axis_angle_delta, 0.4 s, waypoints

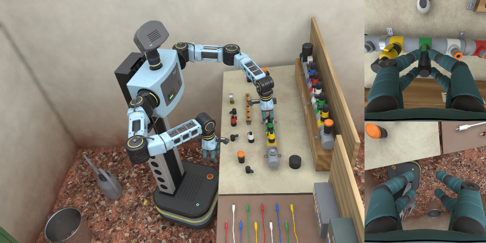R 406 -253 216, 0 0 -100, 12 -99 0, 35, tips 18 -25 131, 19 26 131, -19 25 131, -19 -25 131. L 577 103 164, 4 0 -100, -33 94 -1, 6, tips 19 10 130, 19 -12 130, -19 -17 131, -19 15 131. Base. Camera 902 -1130 1380, -42 61 -67, 89 40 -20

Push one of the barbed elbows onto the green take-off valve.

right position: -0.1 0.0 0.0; rotation: -0.85 -0.52 0.00 0.1; thumb: 0.0 0.0 0.0; index: 0.0 0.0 0.0; middle: 0.0 0.0 0.0; ring: 0.0 0.0 0.0
left position: -0.1 -0.1 -1.3; rotation: -0.28 0.92 -0.29 0.1; gripper: 0.0; thumb: 0.0 -2.9 -1.9; index: 0.0 4.3 -3.6; middle: 0.0 4.7 -3.7; ring: 0.0 -4.7 -3.9
base: 0.0 0.0 0.0
